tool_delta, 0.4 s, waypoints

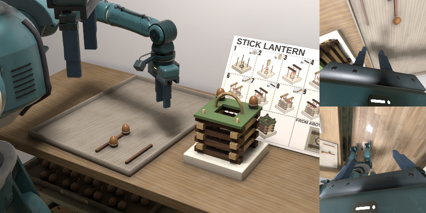R -123 293 784, 0 100 0, -8 0 -100, 110. L 5 669 1406, 0 100 1, -44 -1 90, 36. Base. Camera 799, 0 44 90, 100 1 0

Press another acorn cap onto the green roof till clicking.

R500500500 L587570565500500504500
